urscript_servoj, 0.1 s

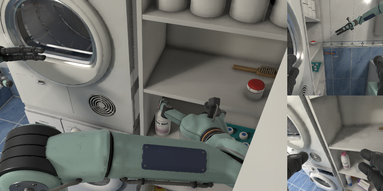R joints 69 -18 3 107 27 106 -32, 399 -476 190, 81 46 -37, 36 -88 -30, 107, tips 0 -68 177, 15 61 178, -15 61 178. L joints 8 4 -2 115 32 105 -62, 450 100 162, 0 -100 -7, -100 0 4, 152, tips 0 92 177, 15 -91 178, -15 -91 178. Torso joints 515. Camera -176 -549 763, 69 24 -68, 32 -95 -1
servoj([1.1979, -0.3115, 0.0467, 1.8608, 0.4680, 1.8505, -0.5626]) # right
rq_move(77) # right
set_thumb([0.000, -0.068, 0.177]) # right
set_index([0.015, 0.061, 0.178]) # right
set_middle([-0.015, 0.061, 0.178]) # right
servoj([0.1338, 0.0729, -0.0423, 2.0114, 0.5502, 1.8265, -1.0753]) # left
rq_move(0) # left
set_thumb([0.000, 0.092, 0.177]) # left
set_index([0.015, -0.091, 0.178]) # left
set_middle([-0.015, -0.091, 0.178]) # left
set_torso([0.515])

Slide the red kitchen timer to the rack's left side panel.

servoj([1.2162, -0.2223, 0.1540, 1.7348, 0.4753, 1.6979, -0.4056]) # right
rq_move(86) # right
set_thumb([0.000, -0.065, 0.177]) # right
set_index([0.015, 0.060, 0.178]) # right
set_middle([-0.015, 0.060, 0.178]) # right
servoj([0.1340, 0.0743, -0.0421, 2.0094, 0.5479, 1.8292, -1.0759]) # left
